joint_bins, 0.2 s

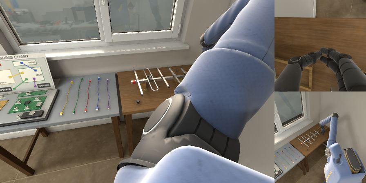R joints 29 129 -92 97 -39 16 32, -1 -1029 60, -18 -14 -97, 76 61 -22, 0, tips 0 -9 174, 15 9 177, -15 10 177. Torso joints 588. Base. Head -63 40. Camera 88 -86 653, 35 -68 -64, -89 -45 0

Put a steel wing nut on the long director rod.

121 141 138 136 133 137 97 0 128 128 128 128 128 128 128 128 128 128 128 128 128 128 128
